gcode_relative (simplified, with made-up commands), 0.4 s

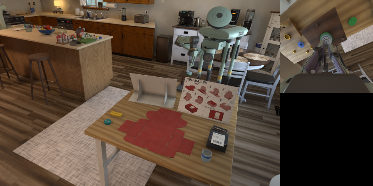R 615 45 275, 0 0 -100, -14 -99 0, 11. Base. Camera 2201 1062 927, -59 -65 -48, -75 66 2

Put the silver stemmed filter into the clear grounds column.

G91 G1 X-0.7 Y0.1 Z-4.4 A0.0 B0.0 C0.0 S7.2
